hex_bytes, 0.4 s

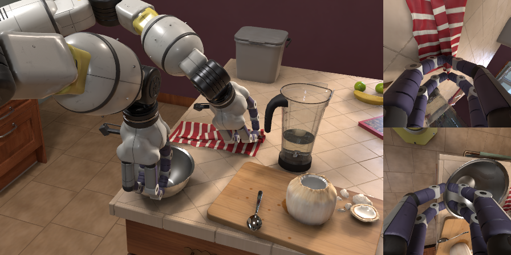R -94 737 1014, 5 98 20, 24 -21 95, 0, tips 30 -11 231, 29 13 232, -29 15 233, -29 -8 231. L 200 751 1361, 41 75 52, 16 -62 77, 0, tips 30 7 235, 29 -12 236, -29 -9 236, -29 14 235. Camera 816, 1 48 88, 100 -2 0

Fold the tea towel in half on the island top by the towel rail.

800800800800800800FFF8008008008008008008008008008008008007DA76A7C073A77F837FFF800800800800800800800800800800800800
